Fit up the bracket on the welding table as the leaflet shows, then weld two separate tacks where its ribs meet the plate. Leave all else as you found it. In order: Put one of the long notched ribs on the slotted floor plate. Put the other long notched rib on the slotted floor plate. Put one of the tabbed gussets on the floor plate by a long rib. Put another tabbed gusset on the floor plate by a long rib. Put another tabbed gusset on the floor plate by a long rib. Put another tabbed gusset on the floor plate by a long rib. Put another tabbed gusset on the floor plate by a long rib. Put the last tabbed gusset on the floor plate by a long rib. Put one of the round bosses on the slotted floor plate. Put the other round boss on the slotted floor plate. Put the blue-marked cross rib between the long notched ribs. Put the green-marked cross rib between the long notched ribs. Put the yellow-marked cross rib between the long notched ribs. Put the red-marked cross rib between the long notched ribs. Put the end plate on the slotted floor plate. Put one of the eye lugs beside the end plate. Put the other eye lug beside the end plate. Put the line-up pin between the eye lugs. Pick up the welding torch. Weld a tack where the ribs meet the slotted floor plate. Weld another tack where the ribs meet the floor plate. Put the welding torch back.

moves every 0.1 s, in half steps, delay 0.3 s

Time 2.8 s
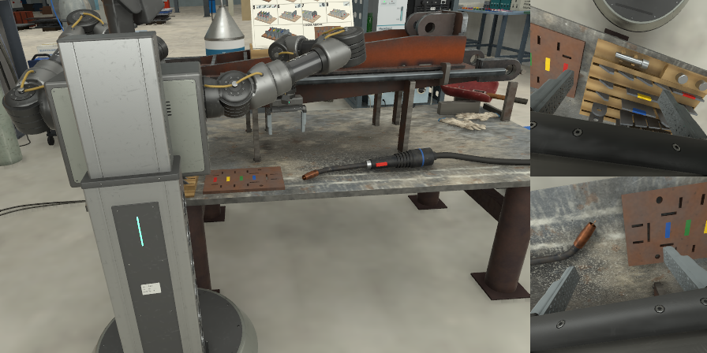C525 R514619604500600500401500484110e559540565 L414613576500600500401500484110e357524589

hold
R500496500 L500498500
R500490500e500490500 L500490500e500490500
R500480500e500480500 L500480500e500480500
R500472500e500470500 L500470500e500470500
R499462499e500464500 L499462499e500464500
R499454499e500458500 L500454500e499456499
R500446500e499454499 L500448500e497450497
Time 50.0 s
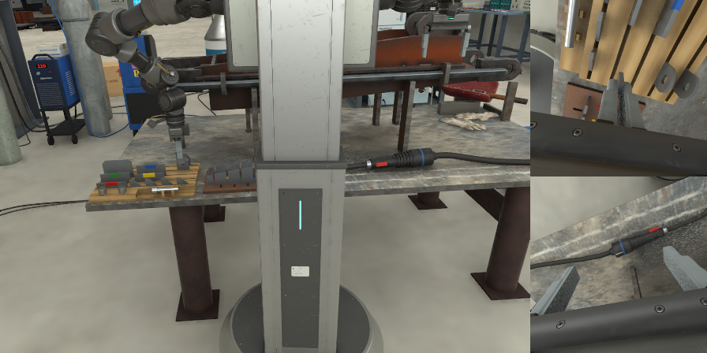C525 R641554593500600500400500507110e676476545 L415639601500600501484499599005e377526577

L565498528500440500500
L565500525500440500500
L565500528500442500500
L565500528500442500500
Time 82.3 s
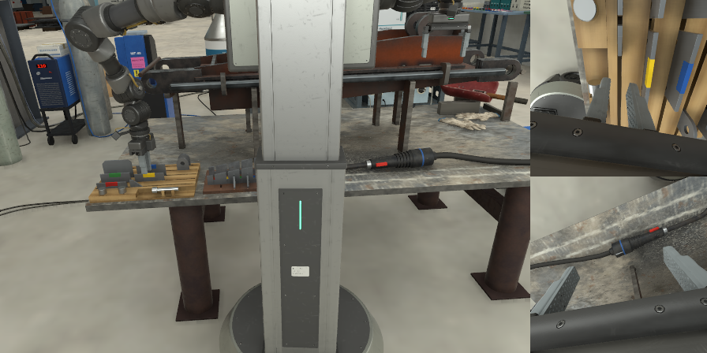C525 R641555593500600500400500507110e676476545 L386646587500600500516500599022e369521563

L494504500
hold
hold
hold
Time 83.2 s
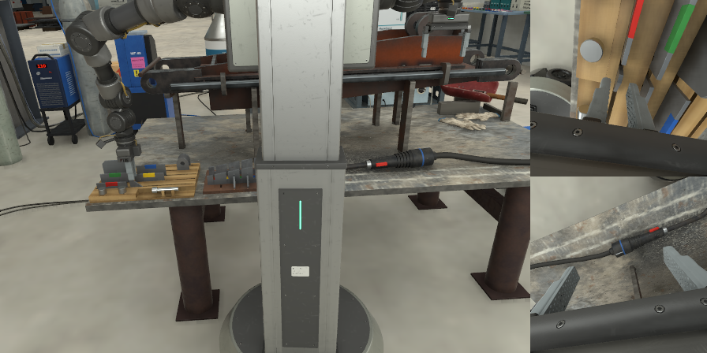C525 R641554593500600500400500507110e676476545 L372652587500600500493500600022e370524563

L500520500500500500478
L500512500
hold
hold
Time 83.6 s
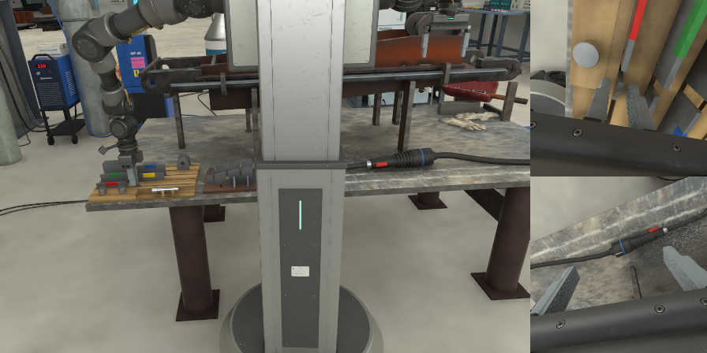C525 R641554593500600500400500507110e676476545 L373658587499600500493500600022e372529565

L500502500
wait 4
L500486500
L500466500
L503434500500502500500
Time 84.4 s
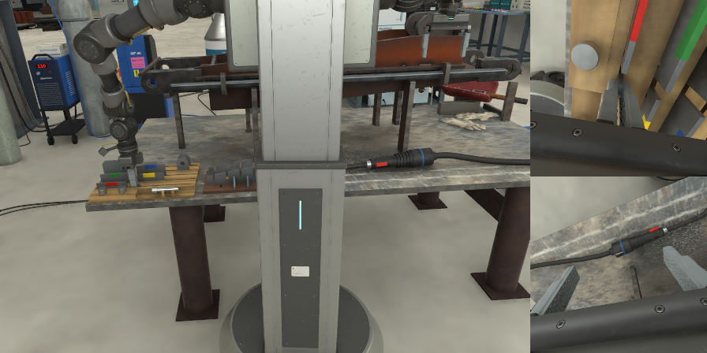C525 R641555593500600500400500507110e676476545 L373659587499600500493500600005e373531566

L511412500501506499500
L530418501500516500500
L551440500500530500500
L576466503500544500500e499484507
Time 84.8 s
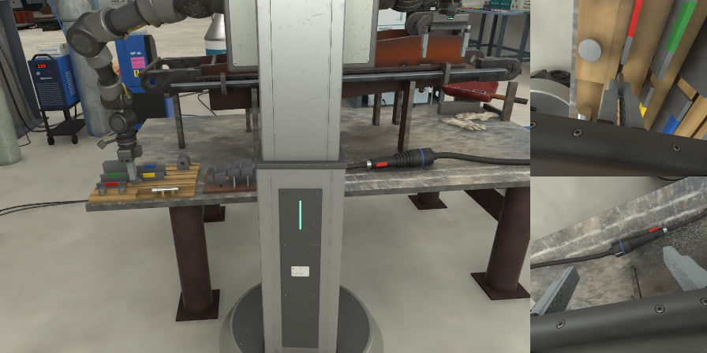C525 R641554593500600500400500507110e676476545 L373650587499600500494500600005e370525563

L591488503499552499500
L600498504499556499500
L602500503500558500500
L602500503500558500500
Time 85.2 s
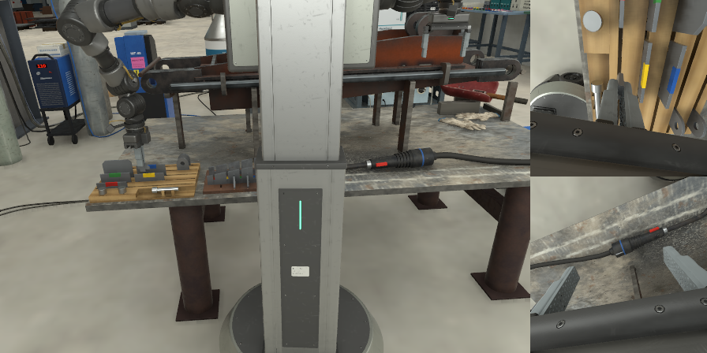C525 R641554593500600500400500507110e676476545 L385639587499600501518499598005e366516559

L602500503500556500500
L600500504499556499500
L600500504500558500500e541530566
L603500504500558500500
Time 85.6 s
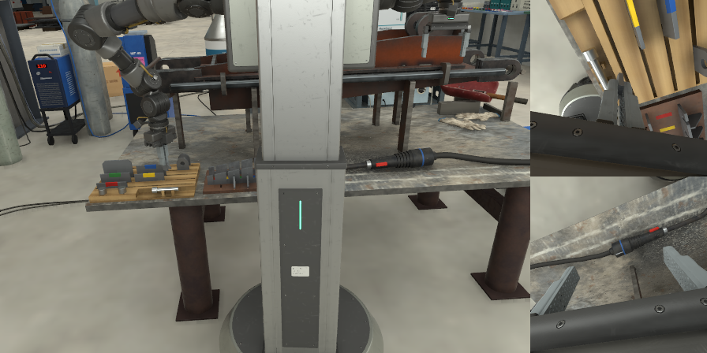C525 R641554593500600500400500507110e676476545 L406639587499600501556500583005e370520567

L600498504500556500500
L600500501499556499500
L600500501500558500500
L588502503500550500500
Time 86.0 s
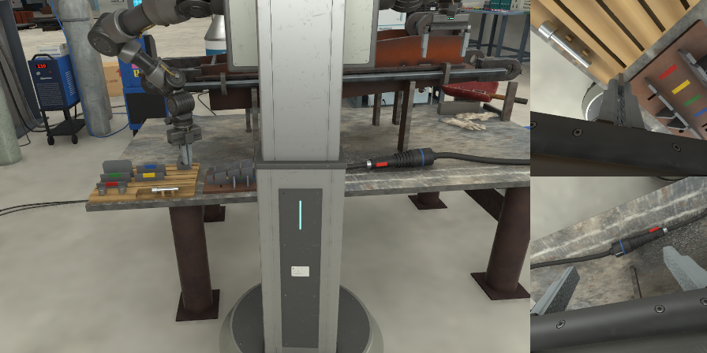C525 R641554593500600500400500507110e676476545 L427639588500600501584500554005e378527580

L575508504500542500500e569526558
L552530501500530500500
L531552500500518500500
L513568501500508500500
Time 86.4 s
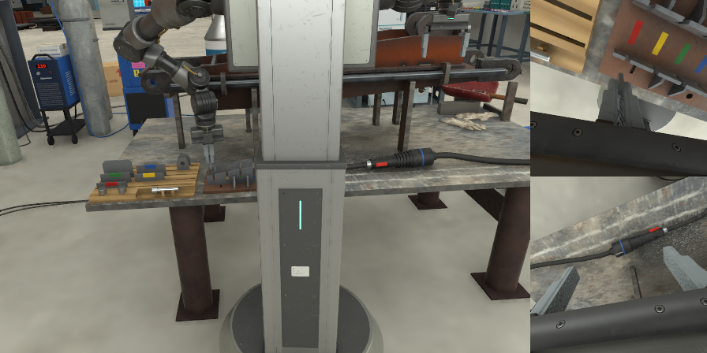C525 R641554593500600500400500507110e676476545 L446640589500600501598500518005e391534593

L503568506
L500554506
L499534504
L500514503
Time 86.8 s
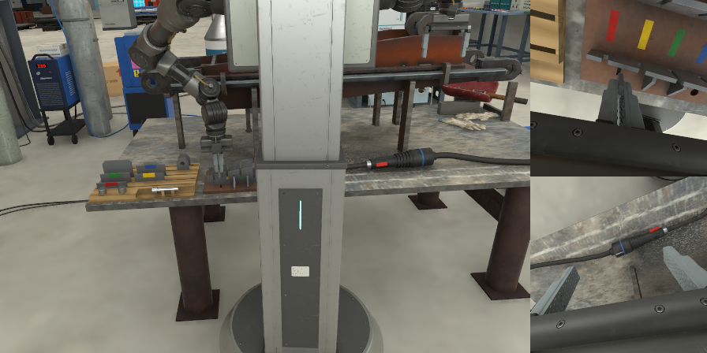C525 R641555593500600500400500507110e676476545 L452649589500600500600500507005e401542597

hold
hold
L500500500
L500502500
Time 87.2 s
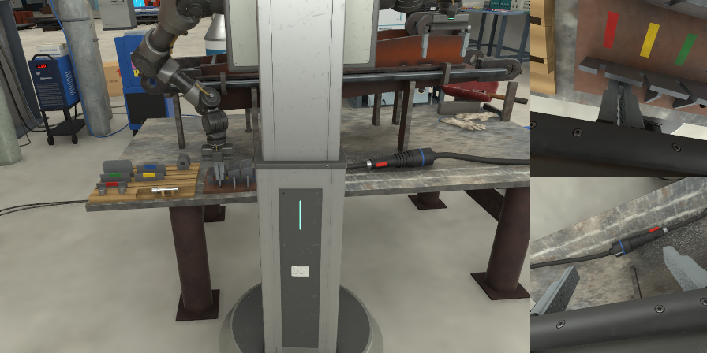C525 R641555593500600500400500507110e676476545 L452657590500600501600500507005e403546596

L503504500
L503508500
L501510499
L500510500
L500510500
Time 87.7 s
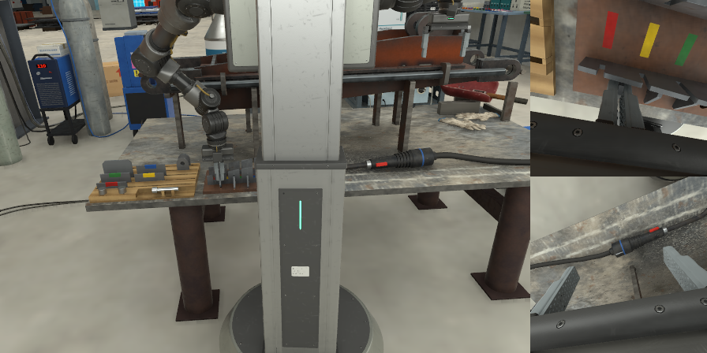C525 R641555593500600500400500507110e676476545 L452658590500600501600500507005e403547596

L500510500
L500508500
L500506500
hold
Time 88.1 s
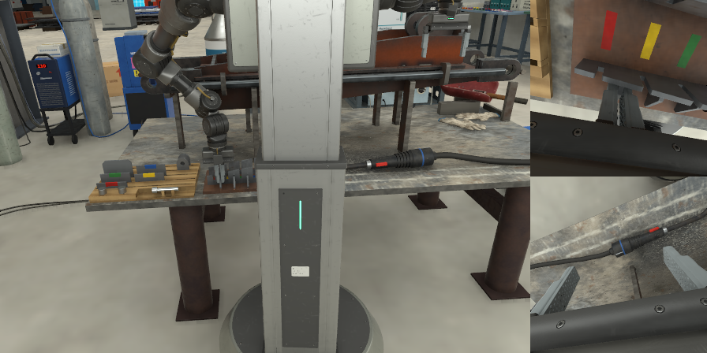C525 R641554593500600500400500507110e676476545 L452660590500600501600500507005e404548596

hold
L500500500
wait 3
L500500500500500500517
hold
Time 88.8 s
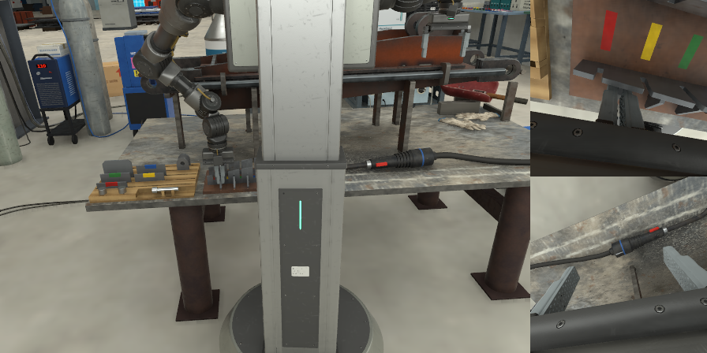C525 R641555593500600500400500507110e676476545 L452661590500600501600500507005e404549595

hold
hold
hold
hold
L500494500
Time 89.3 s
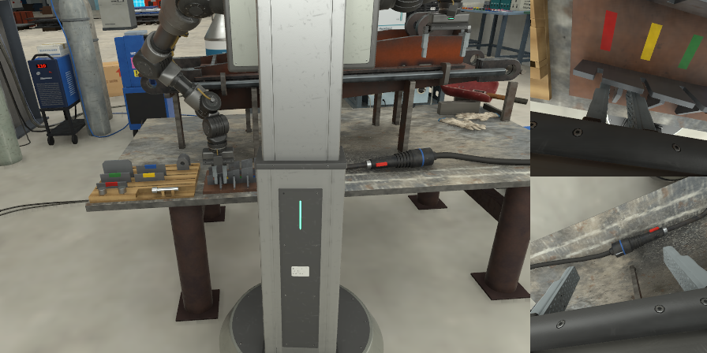C525 R641554593500600500400500507110e676476545 L452661590500600501600500507022e404549595

L500478500
L500456500
L499428499
L493420499500498500500
L480438497500490500500
L460464492499478501516
